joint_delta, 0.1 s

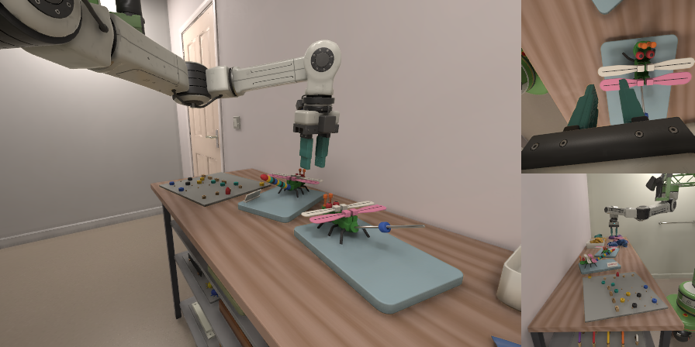R joints -57 81 84 94 -77 -100 51, 809 93 216, 0 8 -100, 100 7 0, 33. Torso joints 517. Base. Camera 477 -382 325, 37 90 -23, 92 -38 -1

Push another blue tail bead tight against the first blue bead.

R498499499500498500502500 B505547557
